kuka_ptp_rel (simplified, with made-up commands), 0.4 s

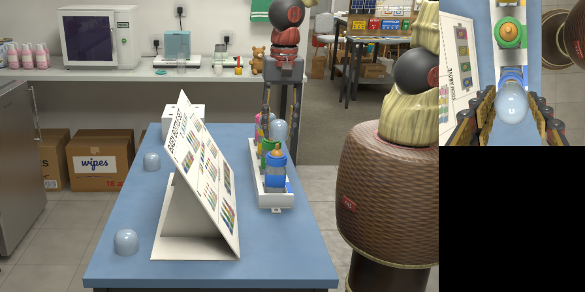R joints 3 -11 31 113 0 46 108, 436 -17 211, 0 0 -100, -94 35 0, 48. Torso joints 249. Base. Camera 924 867 578, -32 -86 -39, -94 35 1

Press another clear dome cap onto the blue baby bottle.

PTP_REL {A1 0.10, A2 1.97, A3 2.49, A4 0.30, A5 0.02, A6 -4.77, A7 -0.12}
GRIP(39.7)
